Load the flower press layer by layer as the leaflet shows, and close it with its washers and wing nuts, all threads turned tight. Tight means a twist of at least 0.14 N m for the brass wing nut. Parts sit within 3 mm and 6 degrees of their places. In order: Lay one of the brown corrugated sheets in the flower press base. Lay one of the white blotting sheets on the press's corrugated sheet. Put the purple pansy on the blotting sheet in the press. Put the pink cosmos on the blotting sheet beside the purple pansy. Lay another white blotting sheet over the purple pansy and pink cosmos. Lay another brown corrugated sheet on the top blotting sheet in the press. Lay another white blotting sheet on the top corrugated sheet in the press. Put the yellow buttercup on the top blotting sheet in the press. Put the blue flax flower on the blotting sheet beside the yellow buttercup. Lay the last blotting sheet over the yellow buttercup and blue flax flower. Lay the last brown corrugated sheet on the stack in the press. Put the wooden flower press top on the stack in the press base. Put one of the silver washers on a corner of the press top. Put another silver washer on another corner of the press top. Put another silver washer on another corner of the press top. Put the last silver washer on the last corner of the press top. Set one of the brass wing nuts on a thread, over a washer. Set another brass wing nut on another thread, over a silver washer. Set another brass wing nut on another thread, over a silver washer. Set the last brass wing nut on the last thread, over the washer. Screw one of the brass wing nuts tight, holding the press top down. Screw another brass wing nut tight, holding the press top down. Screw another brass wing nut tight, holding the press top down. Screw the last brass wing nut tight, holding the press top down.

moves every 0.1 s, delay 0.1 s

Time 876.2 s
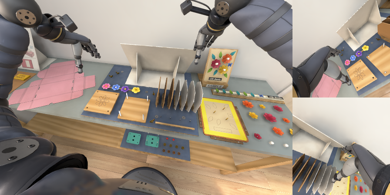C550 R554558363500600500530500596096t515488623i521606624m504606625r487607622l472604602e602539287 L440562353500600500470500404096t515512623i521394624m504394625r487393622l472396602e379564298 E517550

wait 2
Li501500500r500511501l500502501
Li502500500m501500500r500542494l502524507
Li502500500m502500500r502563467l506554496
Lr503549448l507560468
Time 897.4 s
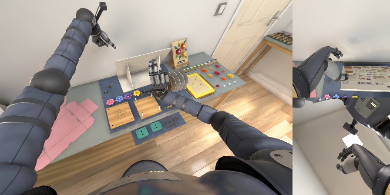C553 R508566344483413547495454412013t515532624i523561626m506560625r490540566l479539560e582607299 L444585417545586523567484428067t515494624i524413625m506412625r490460566l479461560e425562310 E492553

R523537526461476518500e501521472
R523542523464477521500e501519472
R522546518467479523500
R521550514469482525500
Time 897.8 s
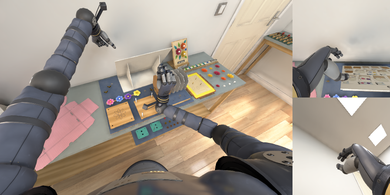C553 R518583356479445581538419455013t515533624i523561626m506560625r490540566l479539560e583616287 L444585417545586523567484428067t515494624i524413625m506412625r490460566l479461560e425562310 E492553

R519551509472484527500
R518551504474486527500
R517551501477489527500e502508476
R516549497479492526500e502507479
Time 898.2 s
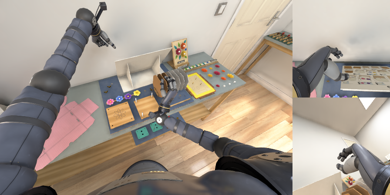C553 R526607360475472593573432499013t515533624i523561626m506560625r490540566l479539560e584622275 L444585417545586523567484428067t515494624i524413625m506412625r490460566l479461560e425562310 E492553

R513547494481494525500e502506479
R512544492483496523500e502506480
R511540490485497521500e501504482
R509536489487498519500e501503484
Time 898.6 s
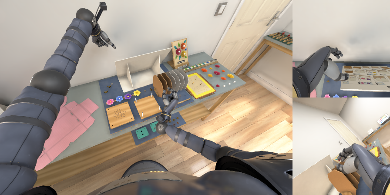C553 R532627358474488596591465520013t515533624i523561626m506560625r490540566l479539560e585624267 L444585417545586523567484428067t515494624i524413625m506412625r490460566l479461560e425562310 E492553

R508531489489500517500e501503486
R506527490490501514500e500503488
R504522491492500511500e501502490
R503516492494500509500e501501493
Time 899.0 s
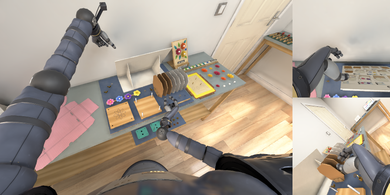C553 R535641353475497597597491525013t515533624i523561626m506560625r490540566l479539560e585626261 L444585417545586523567484428067t515494624i524413625m506412625r490460566l479461560e425562310 E492553

R503511494496501506500
R502506497498501503500
hold
hold
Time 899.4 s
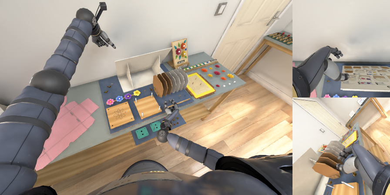C553 R536645351476500597597500524013t515533624i523561626m506560625r490540566l479539560e585626258 L444585417545586524567484428067t515494624i524413625m506412625r490460566l479461560e425562310 E492553

hold
R497499507 L499505493499501501500
R493499516 L497512484499503503500
R489499525 L493520474498504506500
R486499530500499500500 L491526466498506508500
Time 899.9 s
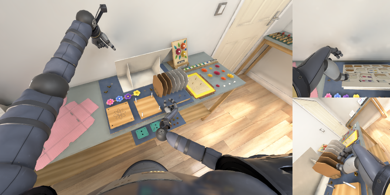C553 R535645354476500597597500524013t515533624i523561626m506560625r490540566l479539560e583626260 L443587414544587522566485427067t515494624i524413625m506412625r490460566l479461560e421566309 E492553

R487499530e483500522 L491532458497507509500
R489499526e485499521 L491535453497508510500
R491499520 L492536451496509511500
R493499515 L491536451496509511500e469523469
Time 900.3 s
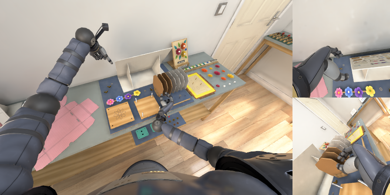C553 R530645367475500597597500525013t515533624i523561626m506560625r490540566l479539560e576627268 L439600396533593515561491421067t515494624i524413625m506412625r490460566l479461560e408581299 E492553

R497500508 L491536452496508511500e470518468
L491536452496508511500
L491537451496509511500
L491536452496509511500
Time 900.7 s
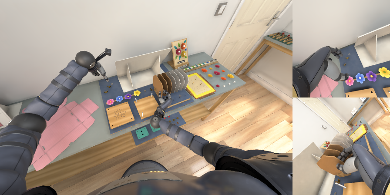C553 R528645371475500597597500525013t515533624i523561626m506560625r490540566l479539560e573626271 L435616376519598507552497414067t515494624i524413625m506412625r490460566l479461560e396590285 E492553

L492532457497507510500
L493528463497506509500
L495521473497505506500
L497514482498503504500
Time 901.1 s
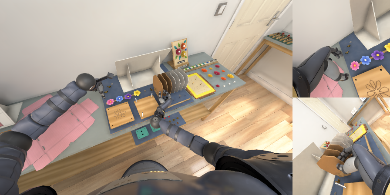C553 R528645371475500597597500525013t515533624i523561626m506560625r490540566l479539560e573626272 L431631355503600501541500409067t515494624i524413625m506412625r490460566l479461560e386595270 E492553

L499507491
L500502498500501501500
hold
hold
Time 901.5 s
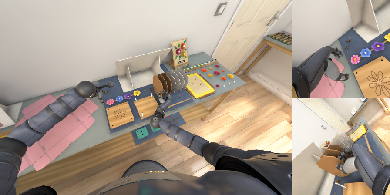C553 R528645371475500597597500525013t515533624i523561626m506560625r490540566l479539560e573626271 L430634352500600501539500408067t515494624i524413625m506412625r490460566l479461560e386595268 E492553

Rt500505500i500495500m500496500
Rm500495500
Rt500505500i500494500m500495500
Rt500505500i500494500m500495500
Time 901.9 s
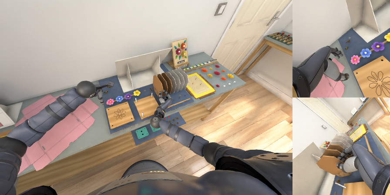C553 R528645371475500597597500525005t515537624i523557626m506556625r490540566l479539560e573626271 L430634352500600500539500408067t515494624i524413625m506412625r490460566l479461560e386595269 E492553

Rt500504500i500494500m500495500
Rt500503499i500498499m500499499
Rt501509496i499497497m500497497r500500498l500500498
Rt501514494i498495496m500495496r500500497
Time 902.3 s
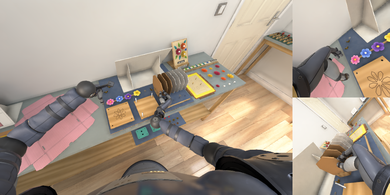C553 R528645371475500597597500525001t515537625i524553626m506554626r490540566l479539560e573626271 L430634352500600500539500408067t515494624i524413625m506412625r490460566l479461560e386595269 E492553

R500498500t502515494i498495496r500500497l501500497
R501491498i498493497m499494497r500500497
R502481495500501500500t501512496r500500497l501501497 L500500499
R504469492r500500497
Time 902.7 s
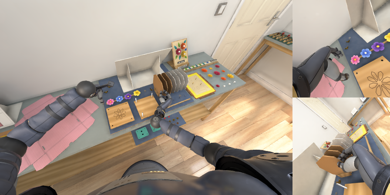C553 R528642370475500597597500525000t515540624i523554625m506554625r490540562l479539556e574626271 L430634352500600500539500408067t515494624i524413625m506412625r490460566l479461560e386595268 E492553

R504460489501500499500r500500497l500500498e517497496
R497465483503498489500r500501497l500500498e517496497
R489476479505496479500e514496498
R483486477506494473500m500494498r500501498l500501498e512496498
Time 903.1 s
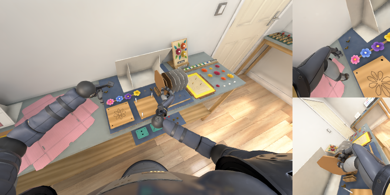C553 R527628364474501597596489526000t515539624i523554625m506554624r490541559l479540553e580625269 L430634352500600500539500408067t515494624i524413625m506412625r490460566l479461560e385595268 E492553

R481492477506494471500e512496499
R481496478506494470500e512495500
R481496479507493470500t502513495r500501499l500501499e513494501
R482499480507493470500e514494502
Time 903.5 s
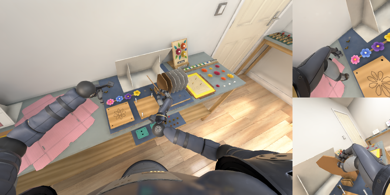C553 R518624353466507594576443532000t515539624i523554625m506554625r490541557l478541552e586623269 L430634352500600500539500408067t515494624i524413625m506412625r490460566l479461560e386595268 E492553

R483503481506493471500e513494502 Le499497502
R485507483506494471500r499501499e513493502
R487511484506493470500e513492503
R488514485506493470500e514491503
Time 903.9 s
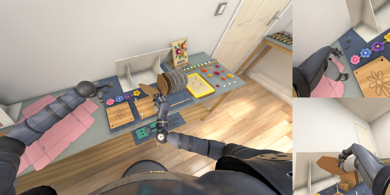C553 R512627346462513592546417531000t515539624i523554625m506554625r490542556l478542551e591621269 L430634352500600500539500408067t515494624i524413625m506412625r490460566l479461560e385594269 E492553

R488514486506493471500e512491504
R489513488506494474500e510492504
R490511490505495477500e509494503
R493508492503496483500e507495502
